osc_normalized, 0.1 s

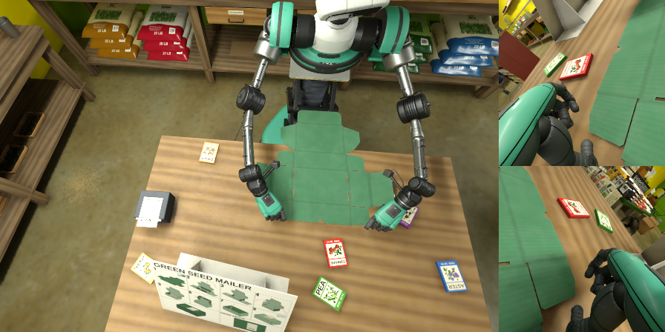R 731 -160 804, 9 9 -99, 71 69 13, 28, tips 16 17 107, 16 77 108, 6 43 74, -10 40 66, -21 39 60. L 726 211 803, 10 -9 -99, -74 66 -13, 28, tips 17 -17 107, 16 -76 108, 6 -43 74, -10 -40 66, -21 -39 60. Base. Camera 969 -195 1778, -40 -8 -91, -12 99 -4

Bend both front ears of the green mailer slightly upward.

[-0.001, 0.003, -0.051, 0.000, 0.000, 0.000, 0.42, 0.000, 0.000, 0.000, 0.000, 0.000, 0.000, 0.000, 0.000, 0.000, 0.000, 0.000, 0.000, 0.000, 0.000, 0.000, 0.003, -0.004, -0.047, 0.000, 0.000, 0.000, 0.41, 0.000, 0.000, 0.000, 0.000, 0.000, 0.000, 0.000, 0.000, 0.000, 0.000, 0.000, 0.000, 0.000, 0.000, 0.000, 0.000, 0.000, 0.000]
